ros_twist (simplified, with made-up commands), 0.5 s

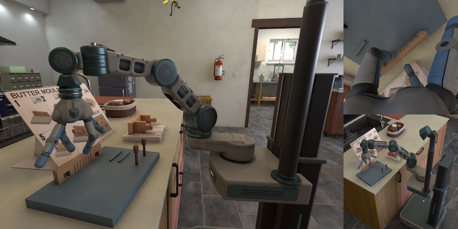R 618 242 89, 0 0 -100, 99 -16 0, 33, tips 0 -26 157, 124 0 138, 0 26 157, -124 0 138. Base. Camera 283 723 323, 8 -97 -24, -100 -8 0

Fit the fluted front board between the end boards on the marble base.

twist: {linear: {x: -0.003, y: -0.001, z: -0.059}, angular: {x: 0.00, y: 0.00, z: 0.00}}
gripper: {position: 0.033}
thumb: {thumb_x: 0.000, thumb_y: 0.000, thumb_z: 0.000}
index: {index_x: 0.000, index_y: 0.000, index_z: 0.000}
middle: {middle_x: 0.000, middle_y: 0.000, middle_z: 0.000}
ring: {ring_x: 0.000, ring_y: 0.000, ring_z: 0.000}
cmd_vel: {linear: {x: 0.000, y: 0.000}, angular: {z: 0.000}}
